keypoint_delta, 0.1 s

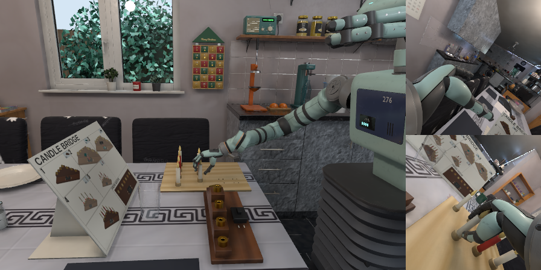R -1 406 952, -40 92 0, -92 -40 -1, 29, tips 12 19 104, 20 60 106, 5 60 105. L 165 -40 325, -87 15 47, 48 4 88, 81, tips 13 10 103, 18 -89 104, 3 -89 105. Base. Camera 464, 0 26 97, 100 -2 0

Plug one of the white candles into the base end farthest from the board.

R500500500488494500512505501t500508501i500490500m500491500 L500500500
